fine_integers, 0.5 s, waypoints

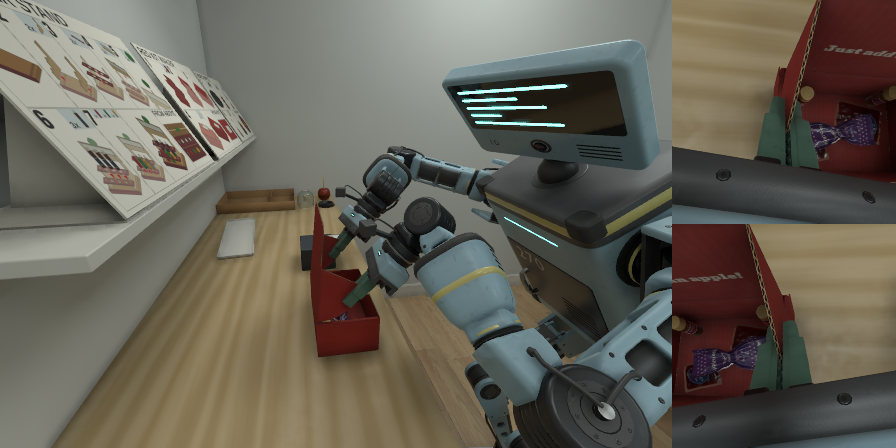R 614 -104 138, 65 13 -75, 23 -97 2, 2. L 597 99 138, 67 -5 -74, -9 -100 -1, 1. Base. Camera 663 584 478, -8 -93 -35, -100 9 -1
61433,-10431,13788,-28640,-3445,-10850,156,59749,9909,13831,29117,-1336,11139,144,0,0,0

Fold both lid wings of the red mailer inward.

60094,-9364,12016,-27573,-534,-14605,364,58716,8735,11840,28169,1603,14742,359,3,-21,1
